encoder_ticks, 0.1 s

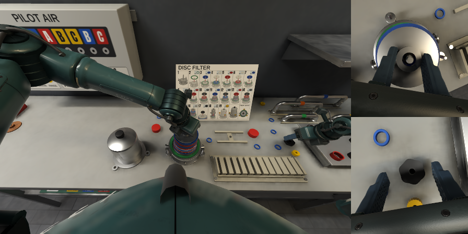R joints 46 82 -71 82 -93 42 0, 450 -561 49, 39 -1 -92, -1 -100 1, 63. L joints 102 14 -112 111 -110 58 69, 415 -42 157, 32 -23 -92, -59 -81 -1, 36. Torso joints 492. Base. Head 0 47. Camera 109 0 559, 68 0 -73, 0 -100 0
2566,2983,1245,2978,992,2522,2046,63,3205,2203,768,3314,802,2705,2837,36,492,0,0,2048,2048,2581

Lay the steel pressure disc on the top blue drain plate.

2566,2984,1245,2979,993,2522,2046,63,3205,2204,770,3312,807,2704,2834,50,492,0,0,2048,2047,2581
